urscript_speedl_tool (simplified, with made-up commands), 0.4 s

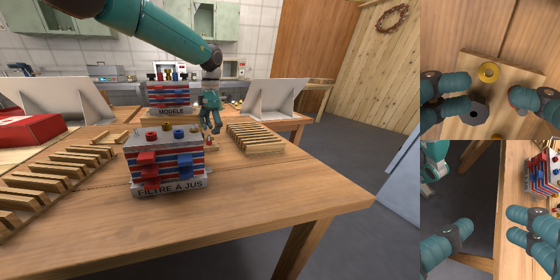R 285 -26 -29, -69 68 25, -28 -57 77, 30, tips 0 -24 145, 12 23 147, -12 23 146. L 2 204 478, 1 100 0, 44 0 -90, 30, tips 0 24 130, 12 -23 131, -12 -23 131. Base. Head 28 27. Camera 255, 0 45 89, 100 0 0

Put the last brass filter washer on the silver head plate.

right: speedl(in_tool([0.000, 0.000, 0.000, 0.00, 0.00, 0.00]), a=5)
right: rq_move(194)
right: set_thumb([0.000, 0.000, 0.000])
right: set_index([0.000, 0.000, 0.000])
right: set_middle([0.000, 0.000, 0.000])
left: speedl(in_tool([0.006, -0.001, 0.069, 0.01, 0.02, 0.02]), a=5)
left: rq_move(193)
left: set_thumb([0.000, 0.000, 0.000])
left: set_index([0.000, 0.000, 0.000])
left: set_middle([0.000, 0.000, 0.000])
set_base([0.000, 0.000, 0.000])
set_head([0.00, 0.00])
